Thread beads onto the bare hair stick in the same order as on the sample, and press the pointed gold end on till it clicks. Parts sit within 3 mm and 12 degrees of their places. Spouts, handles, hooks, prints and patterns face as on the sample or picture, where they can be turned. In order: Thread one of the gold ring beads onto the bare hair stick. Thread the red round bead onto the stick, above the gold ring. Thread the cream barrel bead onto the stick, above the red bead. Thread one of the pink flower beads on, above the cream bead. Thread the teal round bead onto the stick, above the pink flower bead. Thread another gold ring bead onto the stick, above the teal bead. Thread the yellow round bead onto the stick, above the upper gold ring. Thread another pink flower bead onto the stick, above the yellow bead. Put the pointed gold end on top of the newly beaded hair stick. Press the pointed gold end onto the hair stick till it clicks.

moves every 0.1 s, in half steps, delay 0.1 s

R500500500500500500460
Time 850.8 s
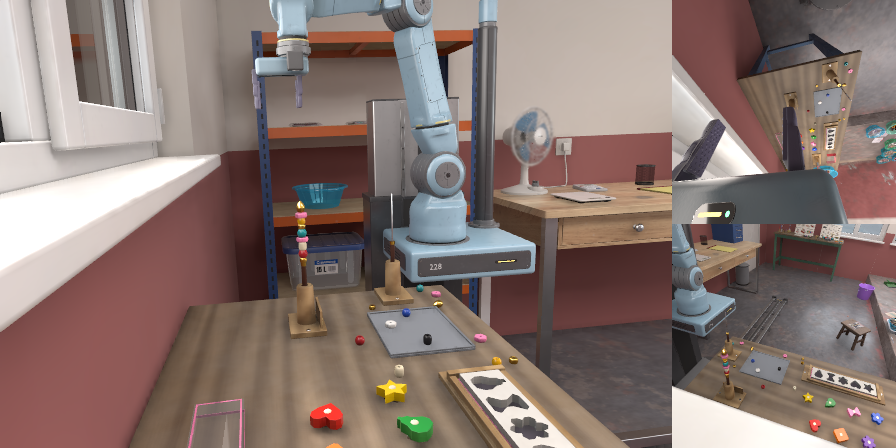C511 R479489507500600500599500516072e542432558

R504506494500498500460
R510516484503496501460
R521532469505492502464
R534550454508488503500
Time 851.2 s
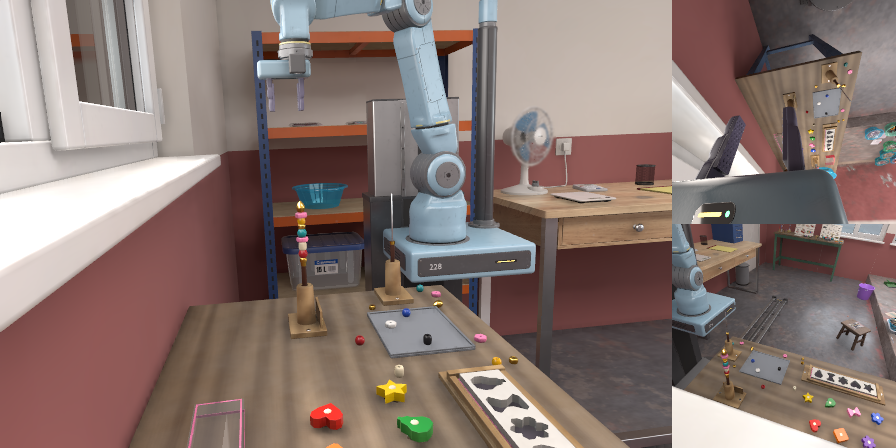C511 R480491505499600501598501518039e542432557

R541560444510486502500
R543564439510486502500
R542564437510486502500
R542562437510486502500
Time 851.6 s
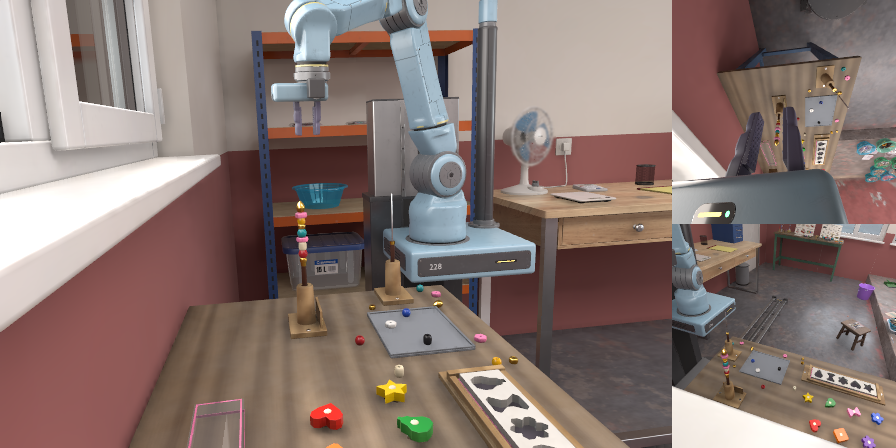C511 R489505493497600508596501529024e539433552

R541564435510486502500
R541566435509486505500
R542566437509486505500
R543566439508486503500
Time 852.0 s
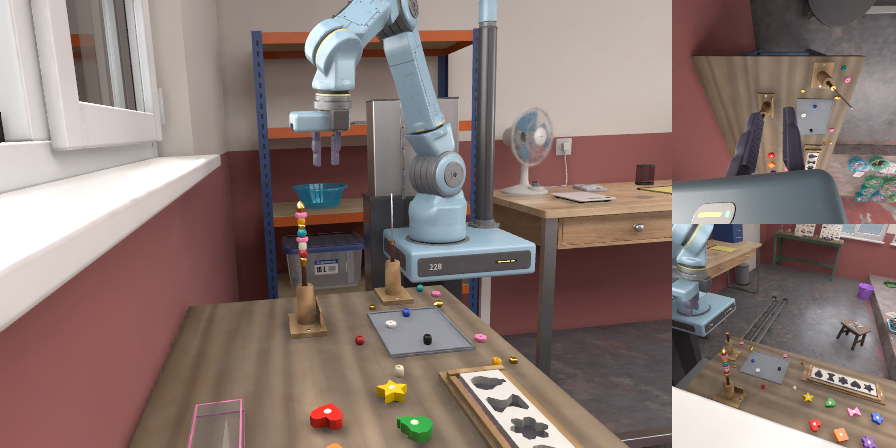C511 R498519479493599515592501539024e532437542

R540566442506488504500e471532441
R538566448506488504500
R532554459505490502500
R522538470503494501500
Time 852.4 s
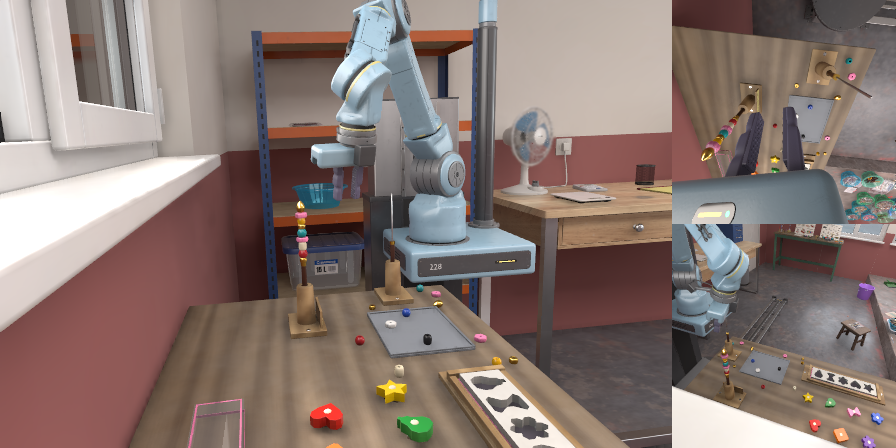C511 R507533467489597520588500547024e526444529

R511520486501498502500
R504510494
hold
hold
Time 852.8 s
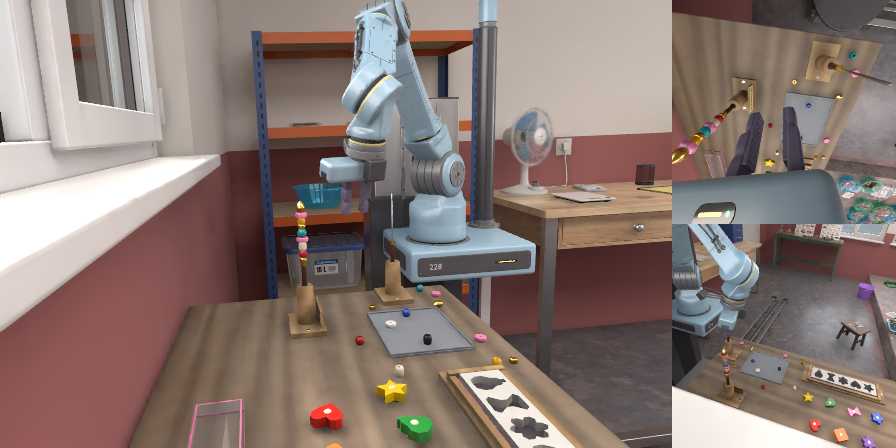C511 R509537464488597521587501549024e525447523

hold
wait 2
R502498486502496499500
R504498470503494501500
R508502444505490502500
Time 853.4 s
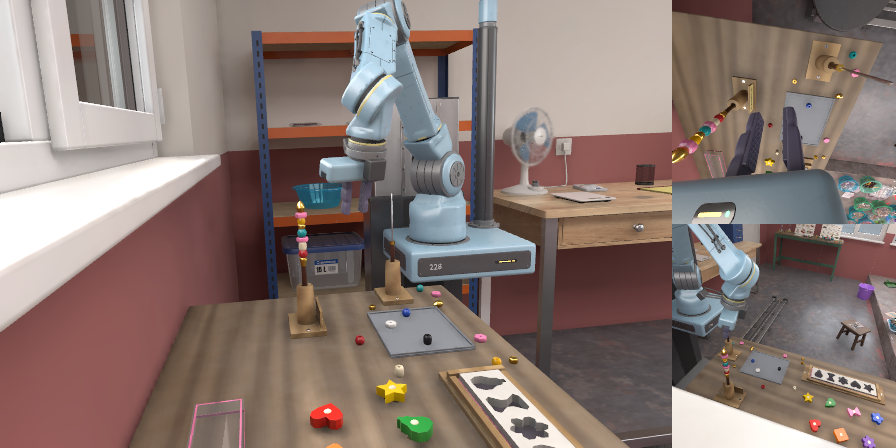C511 R509537463488597521587500550024e525447522

R510506425506486504500
R514518415507484506500
R515532423507484506500
R514558450507486506500
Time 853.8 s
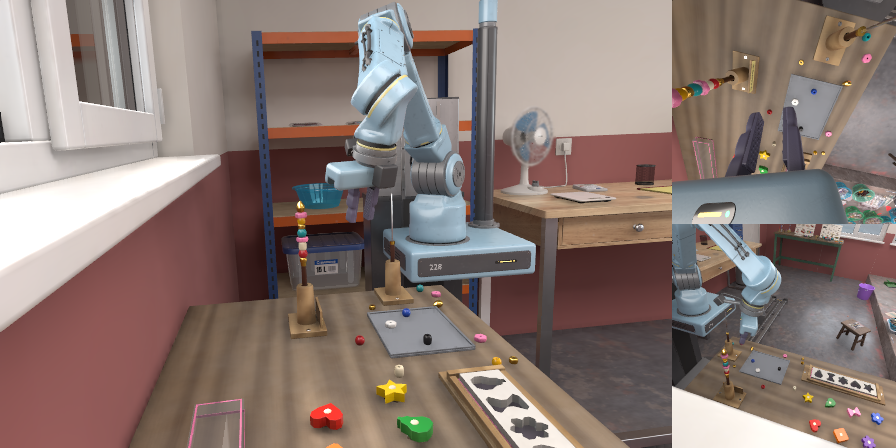C511 R511538448483596524582500558024e525455510

R514578483507486506500e494542457
R508584518507488506500
R505578544504490505500
R507564565504492505500
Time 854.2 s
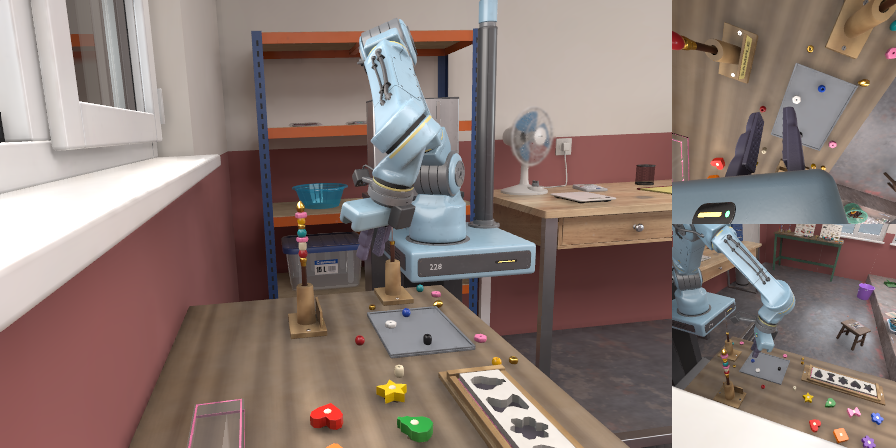C511 R514554443477593527575500566024e525464500

R511552574504494505500
R511550574504496505500
R509550564504496505500
R506542541503496503500
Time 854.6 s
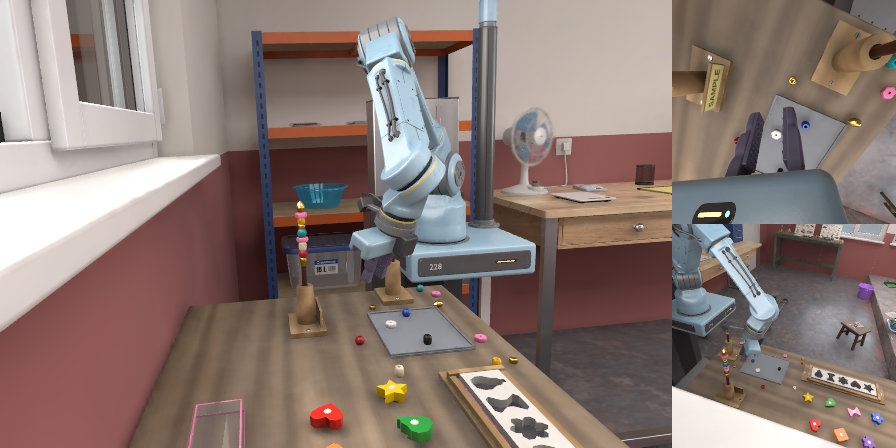C511 R516568460472591529572500570024e525463501

R501532522
R498518510
hold
R500502500
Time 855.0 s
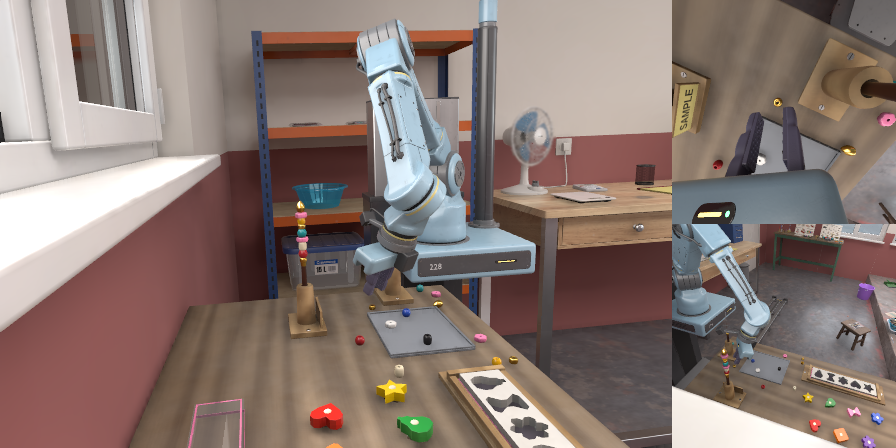C511 R516574464470591530571500571024e524464500

hold
hold
hold
hold
R496510502
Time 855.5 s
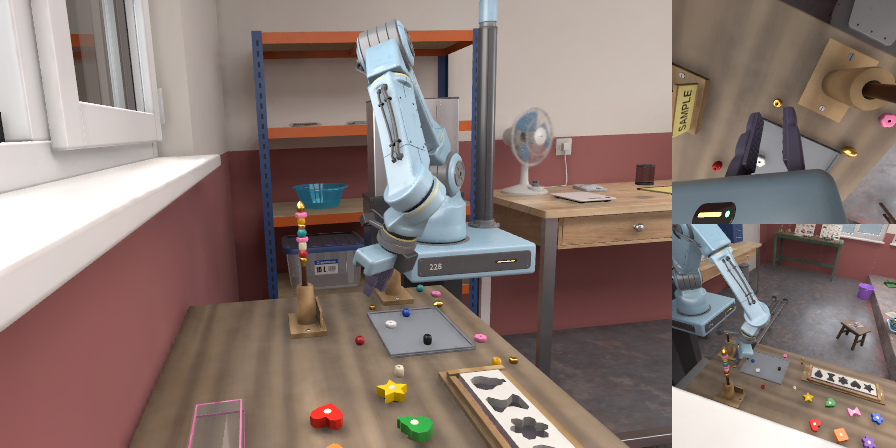C511 R516574464470591530571500571024e524464500

R493522503
R491530504e486520489
R491532504e486522489
R494528505e489518490
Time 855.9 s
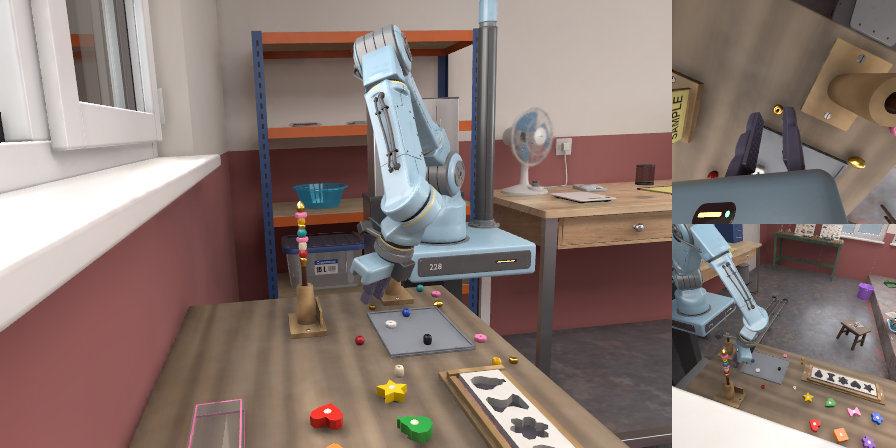C511 R515579465470591530571500571024e522467499

R495520504
R499510503
hold
R500502500
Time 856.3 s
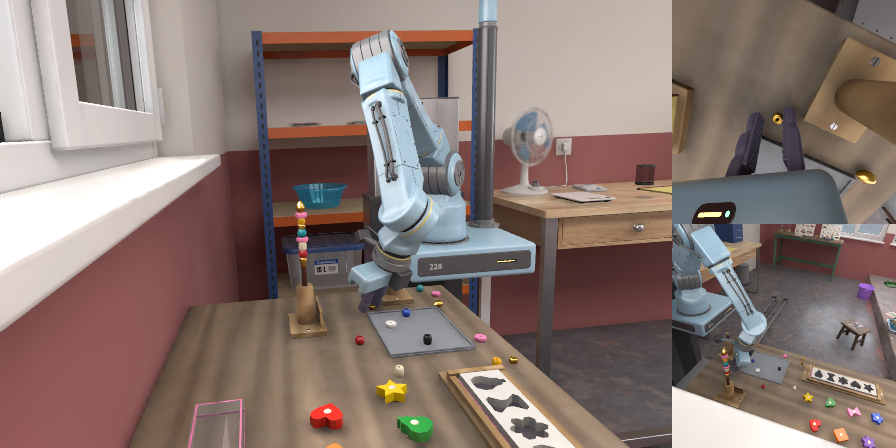C511 R514582465470591530571500571024e521470497

R500502500500500500490
R500502500500500500490
R500502500500498500476
hold
hold
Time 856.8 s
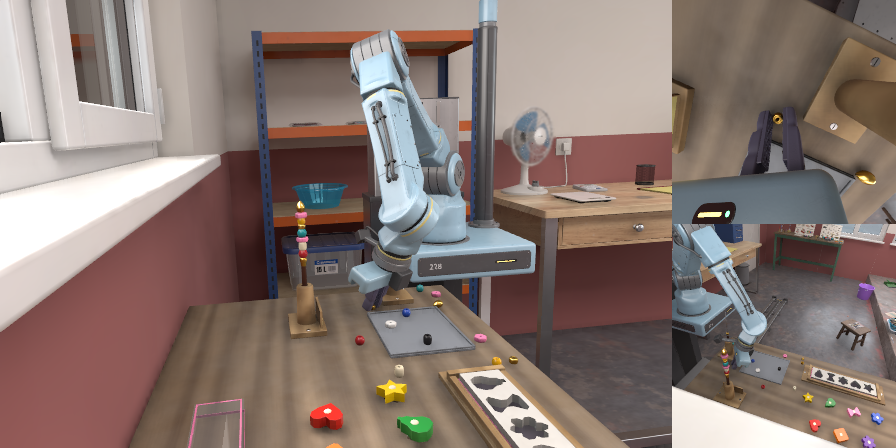C511 R514582465470591529570500571011e521470497

hold
hold
hold
hold
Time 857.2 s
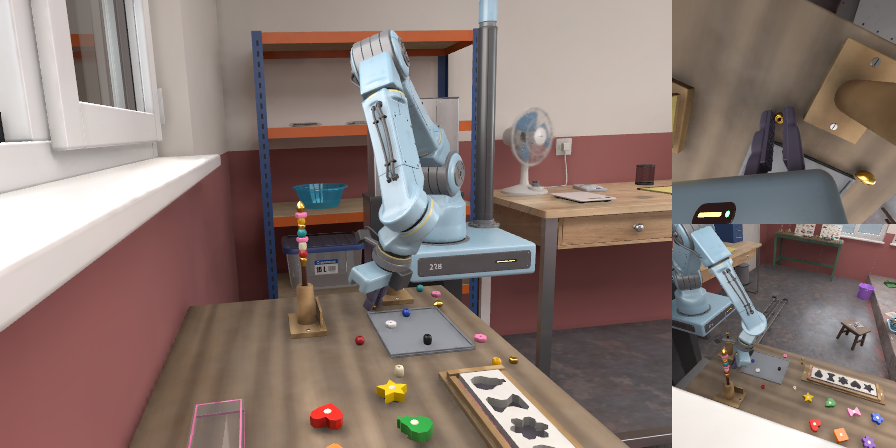C511 R514582465470591529570500571010e521469497

hold
R503488497
R507470492
R515444484
R521424479502498499500
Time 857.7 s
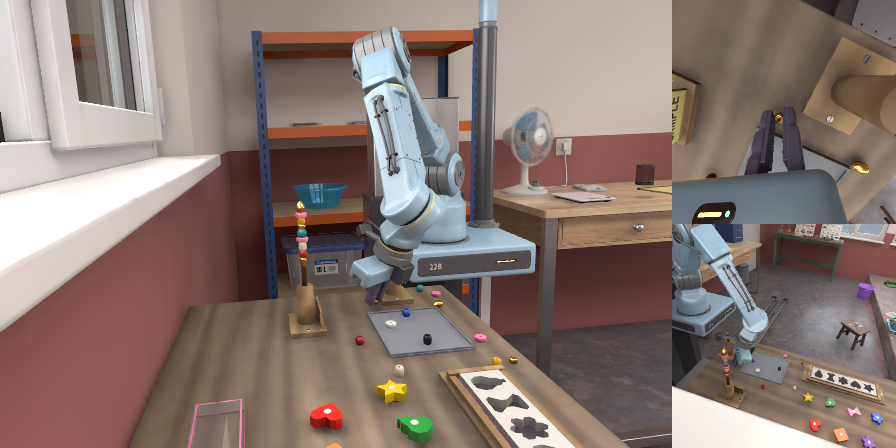C511 R516576464470591529570500571010e523466499

R527416477
R530416480501498502500
R534416487e529460531
R538416496500498500500e526460534
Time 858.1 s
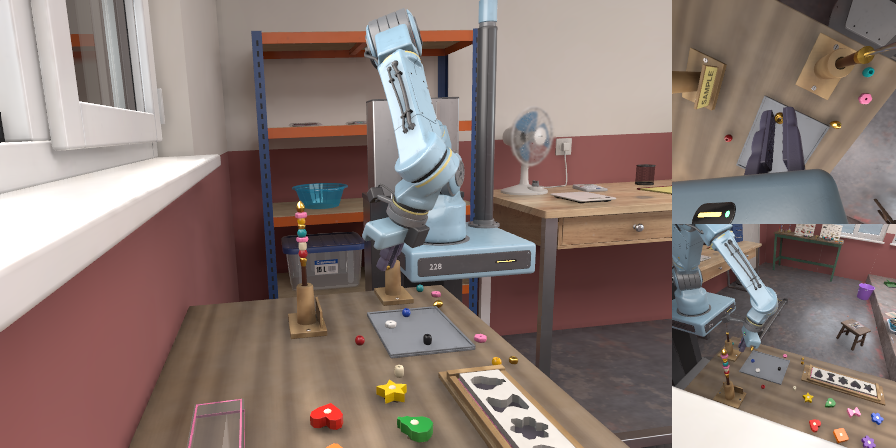C511 R521560460469591529569500572010e529459503

R538414507e532458541
R539412518e535454548
R531416534
R519420546
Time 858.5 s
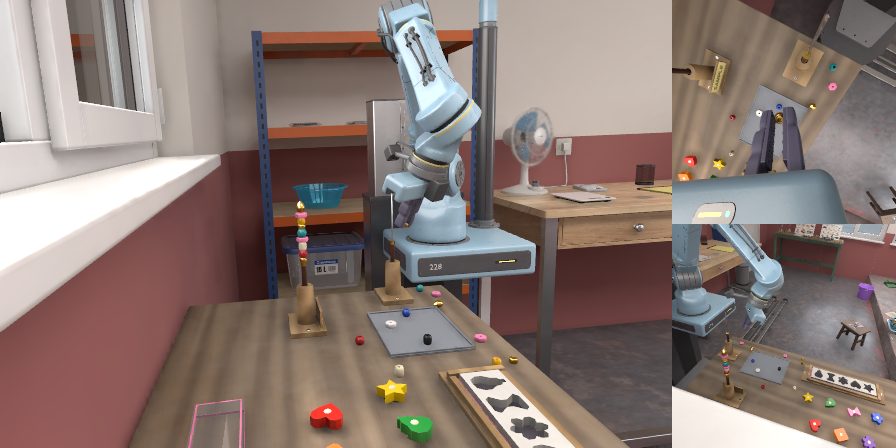C511 R529541462469591528568501573010e535449512

R500436559502498499500
R485454564
R477476552
R481492531
